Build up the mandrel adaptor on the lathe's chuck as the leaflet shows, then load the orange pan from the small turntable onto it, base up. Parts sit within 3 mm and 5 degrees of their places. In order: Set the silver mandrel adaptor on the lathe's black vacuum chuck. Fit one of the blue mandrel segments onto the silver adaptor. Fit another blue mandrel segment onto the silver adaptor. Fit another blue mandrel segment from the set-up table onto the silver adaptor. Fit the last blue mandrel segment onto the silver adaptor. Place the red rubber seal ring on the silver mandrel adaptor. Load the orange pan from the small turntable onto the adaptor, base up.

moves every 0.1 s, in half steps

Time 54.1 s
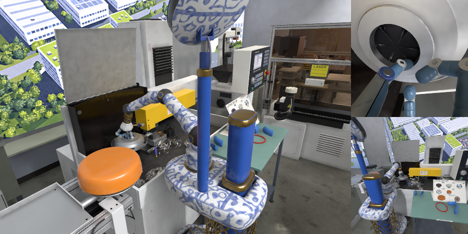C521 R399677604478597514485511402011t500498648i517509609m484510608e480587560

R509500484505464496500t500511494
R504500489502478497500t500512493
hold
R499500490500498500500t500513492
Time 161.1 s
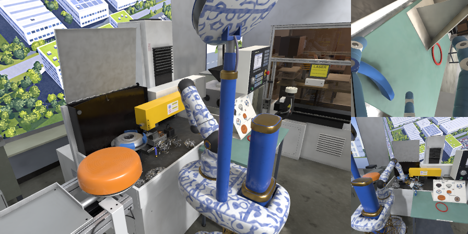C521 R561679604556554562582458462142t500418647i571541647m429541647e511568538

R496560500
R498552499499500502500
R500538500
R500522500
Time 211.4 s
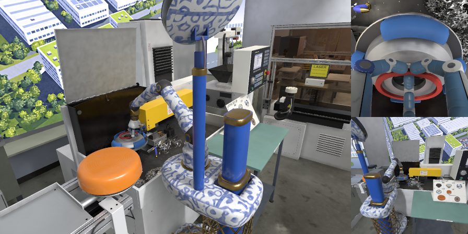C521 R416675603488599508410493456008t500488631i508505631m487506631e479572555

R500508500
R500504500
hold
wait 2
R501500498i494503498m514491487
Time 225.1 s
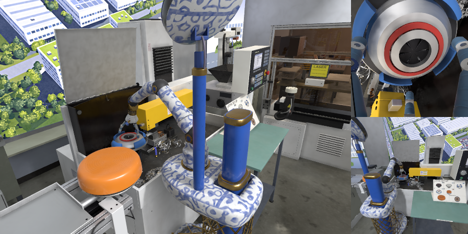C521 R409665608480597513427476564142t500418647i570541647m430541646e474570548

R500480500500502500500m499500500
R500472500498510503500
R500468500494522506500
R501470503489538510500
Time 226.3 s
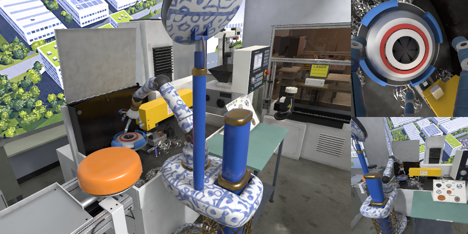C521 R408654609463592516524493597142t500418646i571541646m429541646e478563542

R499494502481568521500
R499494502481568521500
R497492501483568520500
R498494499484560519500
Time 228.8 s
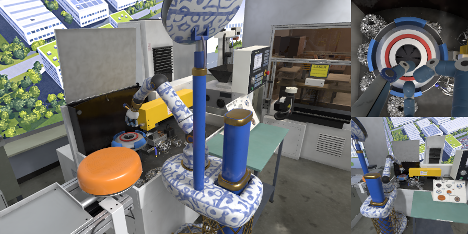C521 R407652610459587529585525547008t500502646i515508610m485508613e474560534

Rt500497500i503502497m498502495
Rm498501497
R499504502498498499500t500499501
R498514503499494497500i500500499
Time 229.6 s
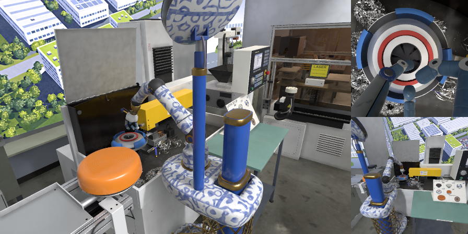C521 R405663612465591521578516561010t500500647i517509608m483509609e470567540

R491560516499476486500
R495554513501484491500
R500544512501492494500
R503534511501496498500
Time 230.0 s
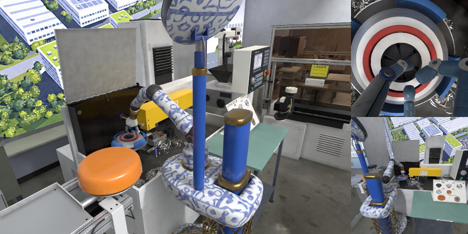C521 R404674615469594518572510569010t500500647i516509608m483509609e465577546

R505526512
R509518512
R509510512
R512506512
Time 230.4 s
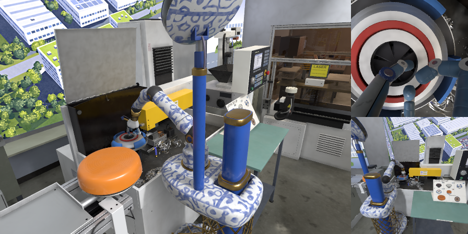C521 R406677618469593518571511569010t500500647i516509608m483509609e466579549

R513504510
R512502507
R509500505
R507500504
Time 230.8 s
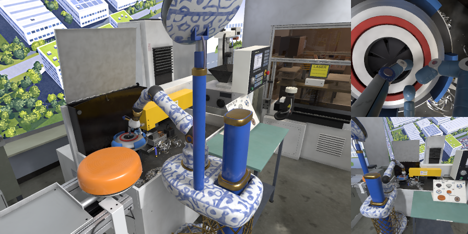C521 R408678619468593518571511569011t500498648i516509608m483509609e467579550

R505500503t500501499
Rt500502498
Rt500503498
Rt500504498
Rt500504498
R503500502t500505497
R507500504
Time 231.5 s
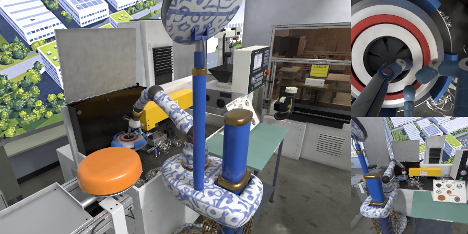C521 R408678619468593518571511569011t500498647i516509608m483509609e467579550

R509500505t500505497
Rt500506497
Rt500507496
R504500505t500508496
Rt500509496
hold
Rt500509495
Rt500509495
Rt500510495
Rt500510494
hold
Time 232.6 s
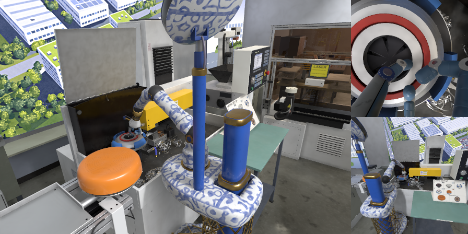C521 R408678619468593517571511570011t500498647i516509608m483509609e467579550

R508500507t500511494
hold
Rt500511494
Rt500511493
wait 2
R505500503t500511493
R503498499
R497496494t500511493
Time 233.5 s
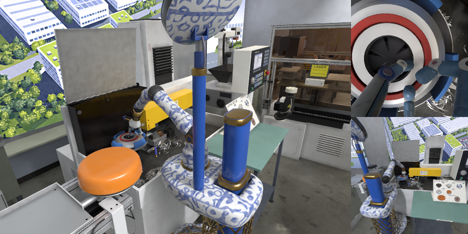C521 R408678619468593517571511569010t500501646i516509608m483509609e467579550

R493490489
R489480484t500508495
R486468480500502500500
R489456480501506503500t500495504
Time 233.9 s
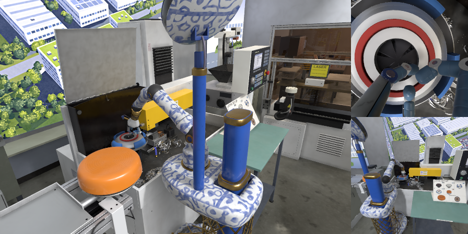C521 R406674616469593518572511569016t500510640i516509608m483509609e467576547

R495444481500512507500t500491506
R503438483500518512500t500492505
R506434482500524516500t500495502
R506440482499526518500t500498501
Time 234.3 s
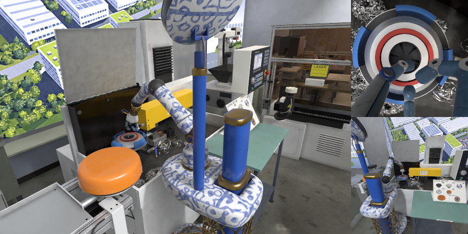C521 R406661612463590523579517559010t500501646i516509608m483509609e470567540

R508448486500524516500
R505462491500518512500
R503476495499512506500
R501488498
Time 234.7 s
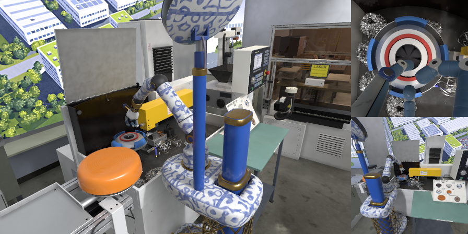C521 R407653610459587528584525548010t500500647i516509608m483509609e474560535

R501496498499502502500
hold
R500500500
hold
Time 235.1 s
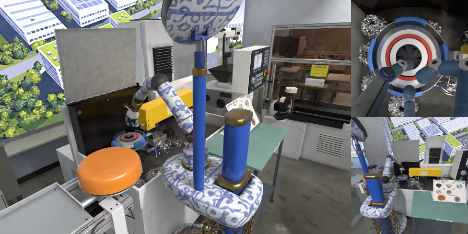C521 R407652610458587528584525547010t500500647i516509608m483509609e475560534

hold
Rt500496502i501501504m499501504
Rt500476507i508505521m492505521
Rt500447507i529517537m471517536
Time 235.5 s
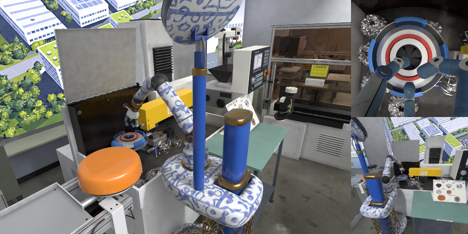C521 R407652610458587528584525547027t500484652i521512623m479512623e475560534

Rt500437501i543525532m457525532
Rt500448494i544525515m456525515
Rt500468492
Ri513507498m488507498
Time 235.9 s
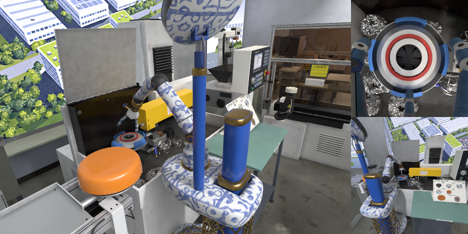C521 R407652610458587528584525547142t500421648i569540647m431540647e475560534

hold
hold
R501492498t500506500i495497500m505497500
R505484496t500512500i490494500m510494500
R509472493t500511500i490494500m510494500
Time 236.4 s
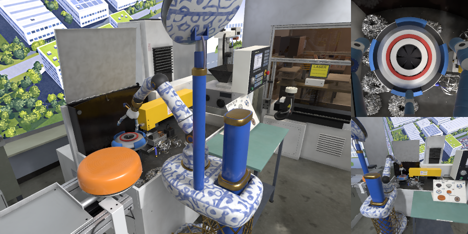C521 R407651609458587528584525547134t500425647i565537647m435537647e475559534

R512462491t500509499i491495499m509495499
R513456489t500506500i490495500m509495500
R513460489t500505500i490494500m510494500
R510468492t500505500i489494500m510494500
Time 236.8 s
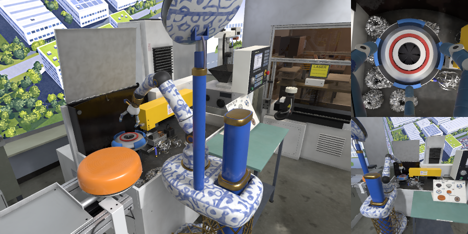C521 R410642607458586528584525547108t500435647i553530647m447530647e479555530

R506480494t500507500i490494500m510494500
R503490499t500508500i490494500m510494500
Rt500508500i490494500m510494500
R500500500t500508500i490494500m510494500
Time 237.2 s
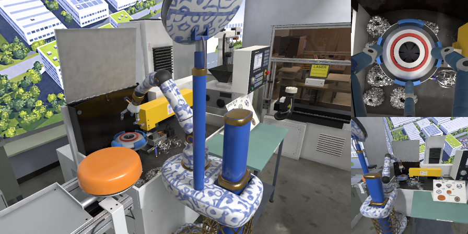C521 R411640607458587528584525547083t500445647i540523647m459523647e480554529

Rt500509500i490494500m511494500
Rt500509500i491495500m510495500
Rt500511500i495497500m505497500
Rt500512500i496498500m503498500
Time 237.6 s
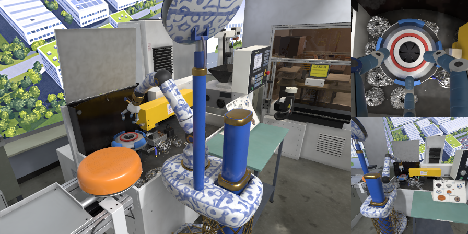C521 R411640606458587528584525547059t500456647i530517647m471517647e480554528

Ri499500500
Rt500509497i487492495m514492495
Rt500503500i499500500m501500500
R503500502t500506499i495497499m505497499
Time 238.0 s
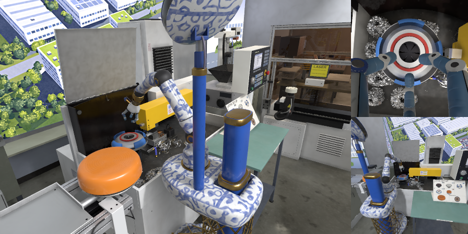C521 R411640606458587528584525547040t500468646i522513645m478513645e480554529

R511508509504500498500t500501501i505503502m494503502
R525518524510500494500i504502501e512498514
R539528537517500494500e524498526
R550530546525498494500t500499500e535496532
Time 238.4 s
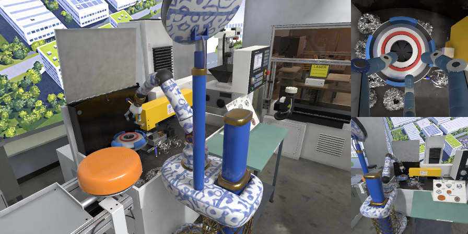C521 R416644611461586534585519549046t500469647i527515646m473515647e482554532

R547526546531492495500m499501500e542496534
R536516542537486501500e550496534
R519500527537478508500e556494531
R499482509539470516500e563492528
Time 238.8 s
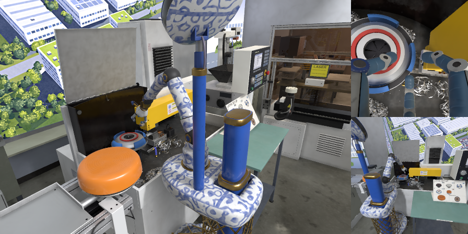C521 R423647620457575550580506560048t500468646i527516646m472516647e492553539

R479464488538464522500e565492524
R465450465534460529500e563492519
R460438446530458532500e562492513
R462438434524458530500e555494509
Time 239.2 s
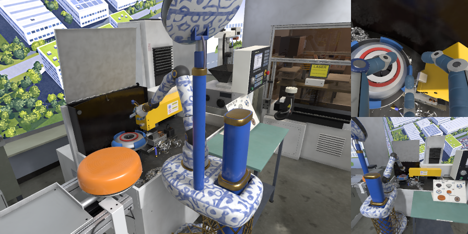C521 R416636614431551551560501580048t500468646i527516646m472516647e505551542

R469446435519464527500e545498506
R478460447513472522500e532500505
R489476468506482513500
R496490486
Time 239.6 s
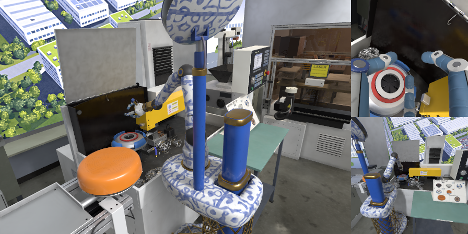C521 R411627603415535540542499591048t500468646i527516646m472516647e512550542

hold
hold
hold
hold
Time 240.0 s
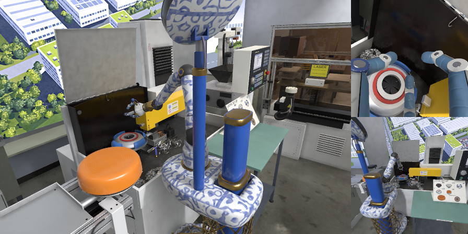C521 R411626602415535539542500591048t500468646i527516646m472516647e512550542

B495501500
B486503500
B476505500
B467506500
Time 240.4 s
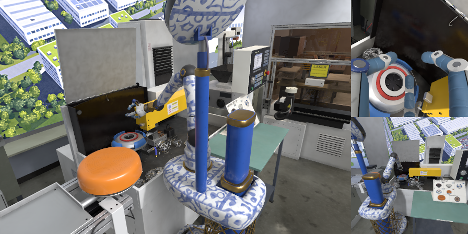C521 R414627598415535539541500591048t500468646i527516646m472516647e515550538

B458507500
B451509501
B444511501
B439512500
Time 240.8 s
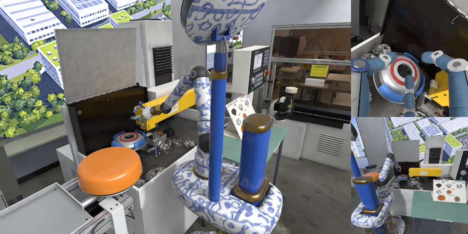C521 R427627582415535539541500591048t500468646i527516646m472516647e529550522

B435512500
B431513501
B431513501
B431513500
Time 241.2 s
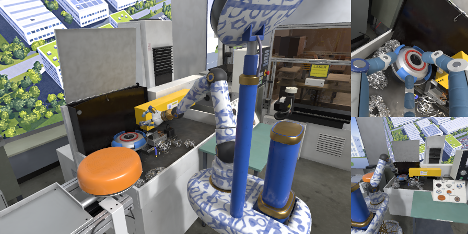C521 R446627559415535539541500591048t500468646i527516646m472516647e547550500

B434513500
B437512501
B442511501
B448510500
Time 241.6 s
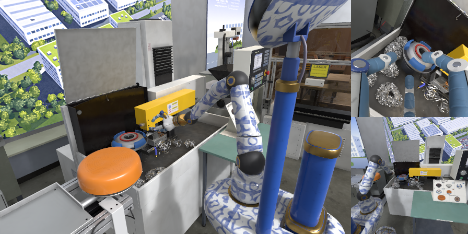C521 R463627538414535539541500591048t500468646i527516646m472516647e564550479

B456508500
B464507501
B475505500
B484503500
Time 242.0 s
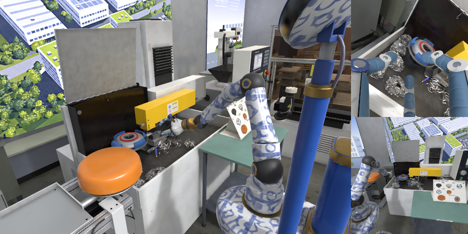C521 R473626526414534539541500591048t500468646i527516646m472516647e575550466

hold
hold
hold
hold
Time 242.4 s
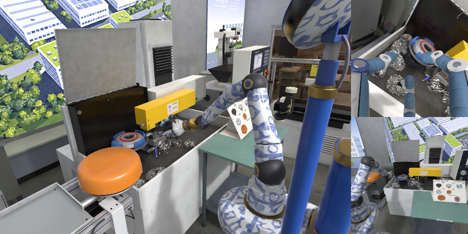C521 R474627525414535539541500591048t500468646i527516646m472516647e576550465

R501500498
R499502490498498503500
R498506476495496509500
R498512457493490517500
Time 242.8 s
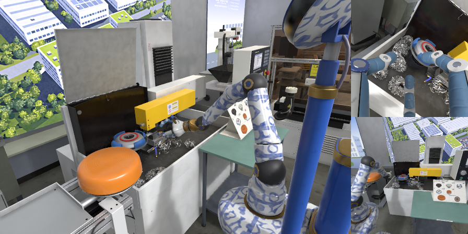C521 R474627522413533537540503592048t500468646i527516646m472516647e576550466

R494518439489486523500
R493524422484484530500
R491526409482480534500
R491528404483478536500
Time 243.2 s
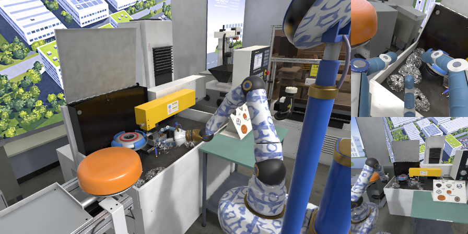C521 R472631506404518524527519594048t500468646i527516646m472516647e577555473

R491530404483478536500
R490530403483478536500
R490530403481478535500
R490530403481480535500
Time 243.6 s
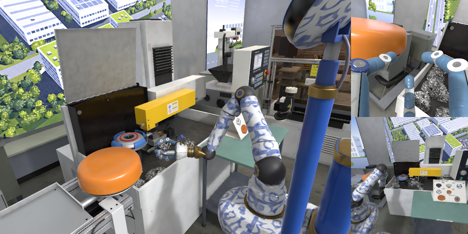C521 R471637486401494509506536593048t500468646i527516646m472516647e574571490

R490530403483480536500
R490528411485480533500
R492524423485482529500
R495516446491486520500
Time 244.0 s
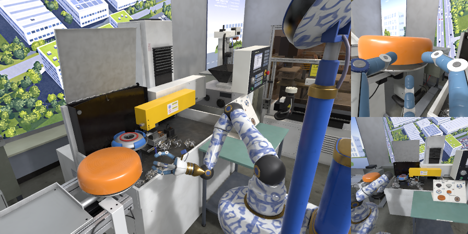C521 R469641467404471498484546588048t500468646i527516646m472516647e566595501

R496510467495492513500
R498504483
R500502496499498502500
hold
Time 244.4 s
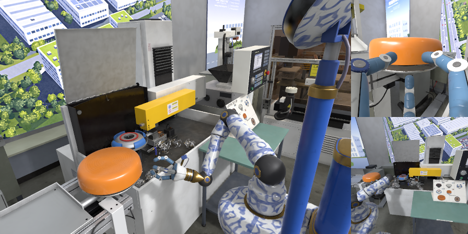C521 R468642462406466495479547586048t500468646i527516646m472516647e563602503

R500500500
hold
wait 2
R498498499
hold
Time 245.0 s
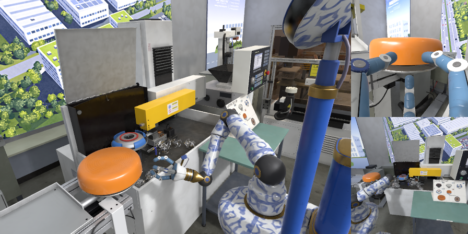C521 R468642462406466495478547586048t500468646i527516646m472516647e563602503

hold
hold
R497498498
R490498497499500497500
R482496492500500493500
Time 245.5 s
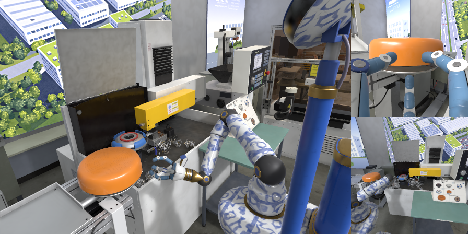C521 R467642462406467495479547586048t500468646i527516646m472516647e562601502

R474496489501500491500
R469494486501500491500e476478486
R464492486501500491500
R464492486501500491500
